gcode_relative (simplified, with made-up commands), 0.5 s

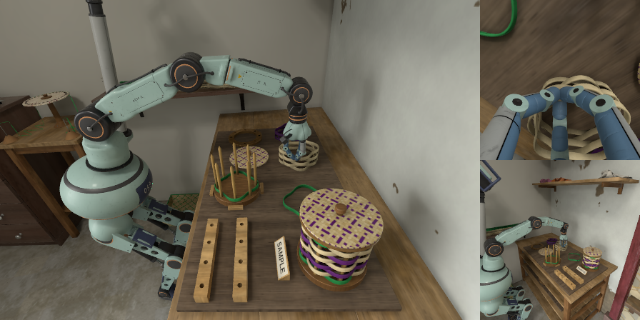R 652 2 83, 1 1 -100, -37 93 0, 1, tips 0 -7 147, 6 3 147, -10 5 147. Base. Camera 509 -745 591, -8 82 -56, 100 3 -9

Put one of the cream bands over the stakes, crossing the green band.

G91 G1 X-0.6 Y-0.4 Z7.4 A0.0 B0.2 C-0.3 S0.0
M100 (thumb) 0.0 3.6 -1.2
M100 (index) -4.6 -2.5 -3.0
M100 (middle) 4.4 -2.5 -2.2
